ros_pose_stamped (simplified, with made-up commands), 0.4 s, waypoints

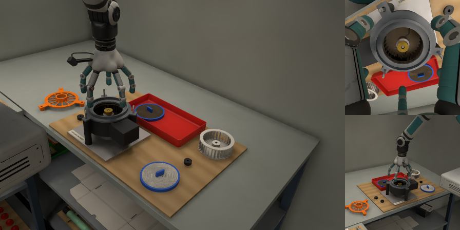R 542 151 177, 0 0 -100, 99 11 0, 144, tips 0 -80 147, 75 -25 147, 47 65 147, -47 65 147, -76 -25 147. Base. Camera -59 -485 652, 71 46 -53, 58 -81 7
pose: {position: {x: 0.5416, y: 0.1512, z: 0.1771}, orientation: {x: -0.665, y: -0.746, z: 0.003, w: 0.000}}
gripper: {position: 0.1443}
thumb: {thumb_x: 0.0000, thumb_y: -0.0800, thumb_z: 0.1469}
index: {index_x: 0.0752, index_y: -0.0248, index_z: 0.1470}
middle: {middle_x: 0.0470, middle_y: 0.0648, middle_z: 0.1468}
ring: {ring_x: -0.0472, ring_y: 0.0651, ring_z: 0.1470}
little: {little_x: -0.0755, little_y: -0.0247, little_z: 0.1471}
base: {forward: 0.0000, left: 0.0000, turn_left: 0.000}

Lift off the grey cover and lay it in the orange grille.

pose: {position: {x: 0.5412, y: 0.1519, z: 0.1347}, orientation: {x: -0.665, y: -0.747, z: 0.003, w: 0.001}}
gripper: {position: 0.1445}
thumb: {thumb_x: 0.0000, thumb_y: -0.0799, thumb_z: 0.1469}
index: {index_x: 0.0755, index_y: -0.0250, index_z: 0.1469}
middle: {middle_x: 0.0475, middle_y: 0.0652, middle_z: 0.1467}
ring: {ring_x: -0.0470, ring_y: 0.0650, ring_z: 0.1470}
little: {little_x: -0.0759, little_y: -0.0248, little_z: 0.1470}
base: {forward: -0.0001, left: 0.0000, turn_left: 0.000}
